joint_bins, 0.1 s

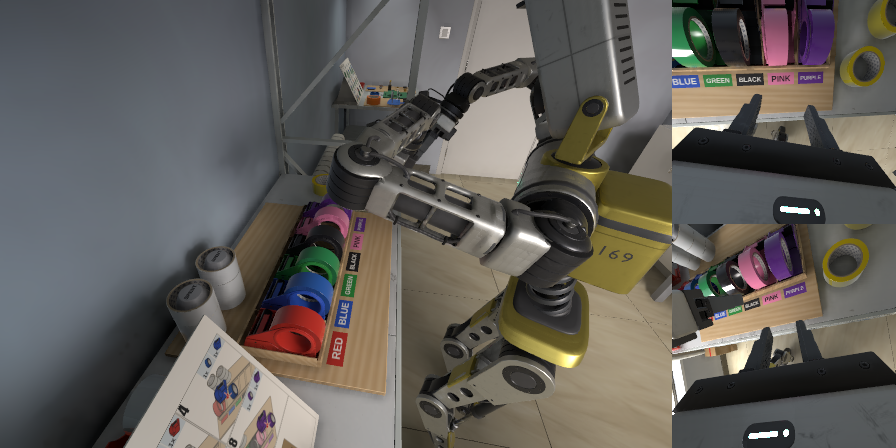R joints 143 57 -121 131 108 -52 49, 380 -120 256, 38 43 -82, 42 -87 -26, 34. L joints 105 21 -85 112 87 -98 100, 407 37 219, 34 6 -94, 17 -98 0, 60. Torso joints 448. Base. Camera 115 680 605, 45 -67 -59, -83 -56 1

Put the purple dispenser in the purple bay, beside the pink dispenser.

done
